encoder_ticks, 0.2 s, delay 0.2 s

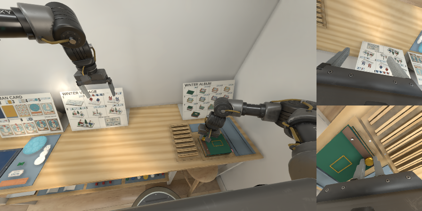R joints 70 53 -96 111 -74 -19 168, 421 -349 60, 0 0 -100, 38 92 0, 24. L joints 124 22 -120 91 -75 31 154, 563 220 379, 0 0 -100, 0 100 0, 110. Torso joints 802. Base. Camera 130 -10 713, 69 -9 -72, -13 -99 0
2848,2647,959,3307,1209,1834,3965,24,3460,2301,688,3079,1200,2403,3804,110,802,0,0,2048

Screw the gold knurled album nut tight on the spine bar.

2866,2646,927,3309,1229,1838,3703,39,3460,2301,688,3079,1200,2403,3804,110,802,0,0,2048
